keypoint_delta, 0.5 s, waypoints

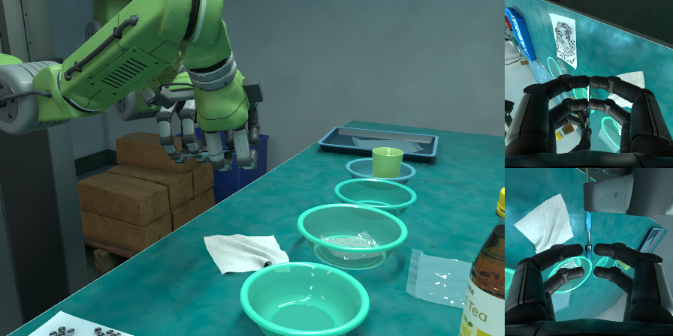R -14 197 668, 22 83 52, 7 -54 84, 13, tips 18 -14 130, 18 14 130, -18 14 130, -18 -15 130. L -103 208 679, -5 68 -73, 24 72 65, 0, tips 18 7 130, 18 -7 130, -18 -7 130, -18 7 130. Camera 354, 0 31 95, 100 0 0

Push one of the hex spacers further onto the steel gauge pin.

R504498500500499502500504495t500503500i500497500m500498500r500502500 L500500500500500499500500499t500492495i500516489m500515489r500484489
